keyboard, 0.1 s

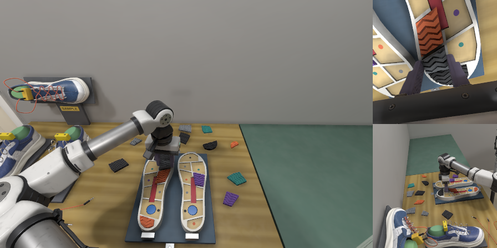R -79 504 401, 0 100 -1, -99 0 14, 41. Base. Camera 1364, 0 62 78, 100 0 0

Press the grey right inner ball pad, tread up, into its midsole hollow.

> f1 x10
